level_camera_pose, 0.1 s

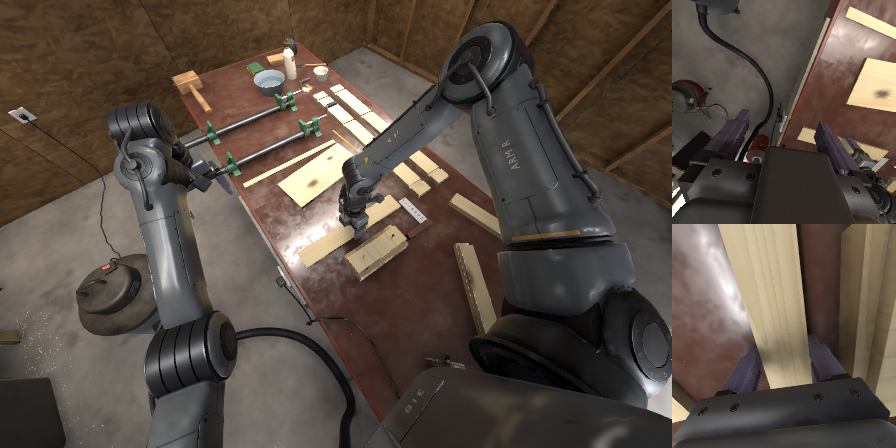R 55 709 359, 0 100 -1, 58 -1 -81, 64. L -314 460 309, 0 100 0, 74 0 68, 94. Base. Camera 724, 0 88 47, 100 0 0
R514677340500600499558499419064 L421615327500600500574500568094 B500500500

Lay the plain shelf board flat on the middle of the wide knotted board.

R514674340500600499558499419054
